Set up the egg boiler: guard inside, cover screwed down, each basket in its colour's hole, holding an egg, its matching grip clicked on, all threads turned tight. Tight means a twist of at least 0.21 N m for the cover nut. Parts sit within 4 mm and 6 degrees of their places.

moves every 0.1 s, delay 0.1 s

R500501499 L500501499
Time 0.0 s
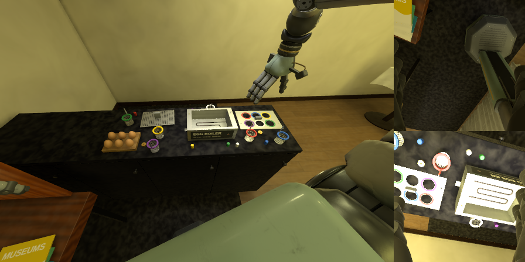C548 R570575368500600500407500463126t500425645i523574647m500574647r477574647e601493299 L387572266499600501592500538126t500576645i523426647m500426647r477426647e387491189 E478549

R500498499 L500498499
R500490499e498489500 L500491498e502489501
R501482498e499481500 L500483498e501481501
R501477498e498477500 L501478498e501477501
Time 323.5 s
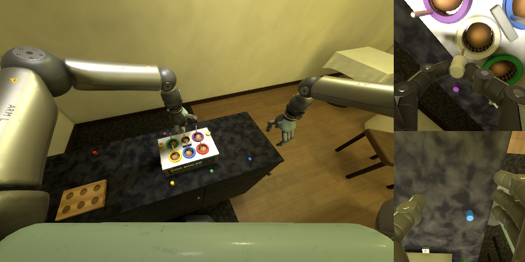C551 R606645358500600500542500409077t500451645i523547647m500546647r477547646e623542293 L479636363511599510459514410011t500513643i523423645m500484646r477422645e415537317 E500552

Rt500498501i500504500m500502500r500503501
Rt500492502i500518500m500508501r500512500
Rt500484502i500534495m500518501r500534496
Rt500481501i500538491m500523500r500546486
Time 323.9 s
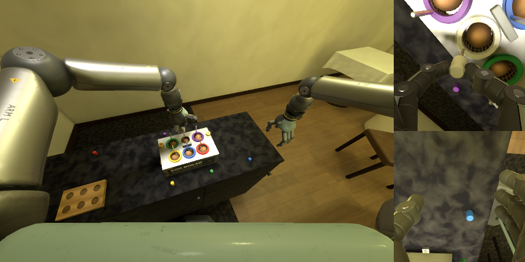C551 R606645358500600500542500409093t500444647i523564647m500555648r477561647e623542293 L479636363511599510459514410011t500513643i523423645m500484646r477422645e415537317 E500552

Rt500483499i500532488m500519498r500540483
Ri500520489
Rt500492498i500513491m500504499r500510493
Ri500509493r500504496
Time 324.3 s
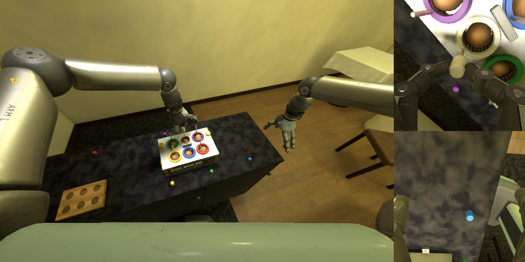C551 R606645358500600500542500409126t500428646i523597634m500573647r477601631e623542293 L479636363511599510459514410011t500513643i523423645m500484646r477422645e415537317 E500552

Rr500502498
Rt500503499m500496500 Lt500485493m500529485
R499499499t500508500m500492500 Lt500499500m500501500
Rt500510500m500490500 Lt500501500m500500501
Rt500511500m500490500 Lm500500499
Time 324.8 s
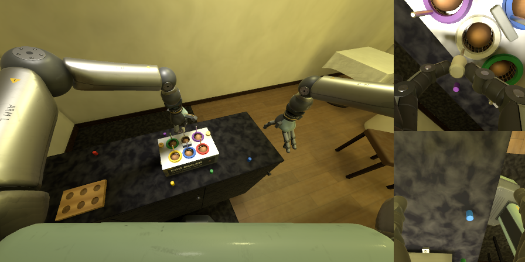C551 R606645358500600500542500409119t500431645i523602630m500568647r477602629e623542293 L479636363511599510459514410014t500514643i523423645m500483647r477422645e415537317 E500552

Rt500509500m500490500 Lt500501500m500501499
Rt500507500m500489500 Lt500501500i500498499m500500499r500498499
Rt500506500m500489500 Lt500505500i500497499m500496499r500497499
Rt500506500m500489500 Lt500511501i500487493m500492500r500486493
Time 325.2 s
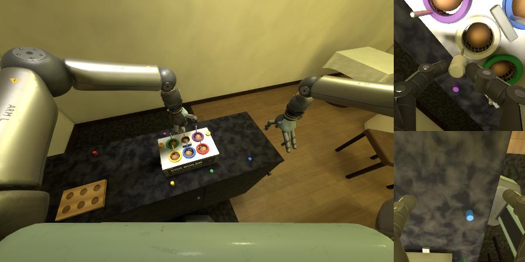C551 R606645358500600500542500409099t500440646i523602630m500557647r477602629e623542293 L479636363511599510459514410017t500516643i523423645m500481647r477422645e415537317 E500552

Rt500507499m500489499 Lt500512501i500484491m500493500r500483491
Rt500507499m500489500 Lt500507501i500484490m500496500r500484490
Rt500508499m500489500 Lt500503501i500488491m500499500r500489492
Rt500508500m500488500 Li500491493
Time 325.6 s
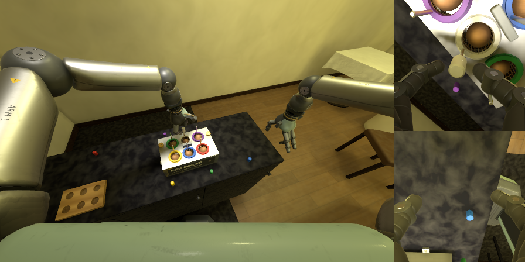C551 R606645358500600500542500409076t500448645i523602630m500542647r477602629e623542293 L479636363511599510459514410034t500526644i523405636m500474646r477404635e415537317 E500552

Rt500509500m500488500 Li500494495r500495496
Rt500509500m500488500 Lr500497497
Rt500509500m500495500 L499495498m500501500e504493500
Rt500509500m500495500 L500485497t500495499i500501501m500508498r500499499
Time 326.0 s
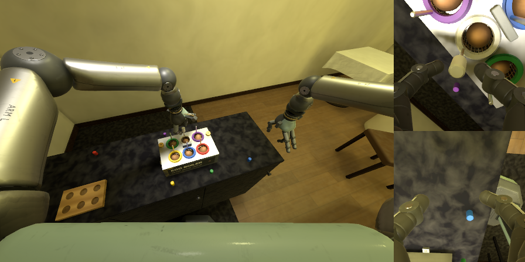C551 R606645358500600500542500409053t500457645i523602630m500528647r477602629e623542293 L479636363511599510459513410034t500526645i523398630m500475646r477400631e415536317 E500552

Rt500510500m500497500 L508482489500502500500t500499500i500499499m500501500r500497497
Rt500511500 L519487476499506501500t500496499i500501500m500505499r500497497
Rt500502500 L528494466499510502500t500501500i500499499m500497501r500496496
Rt500503499i500499500m500493498r500498502 L534500462499514502500m500498501
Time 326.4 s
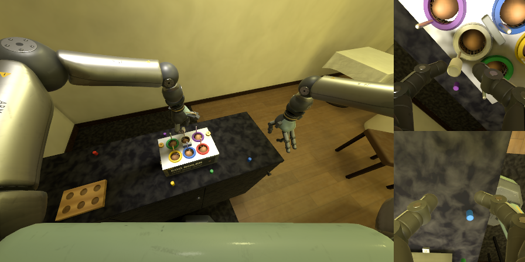C551 R606645358500600500542500409039t500468645i523602630m500525647r477602629e623542293 L486629357511599509453513413027t500524644i523399630m500479646r477401632e418532317 E500552

Rt500502500i500501499m500499500r500501500 L535504460498517502500t500502501e528495505
Rt500505500m500501500 L534506460498517502500e531495504
Rt500505500 L534507460499517502500
Rt500501500m500501500 L533508461499516502500
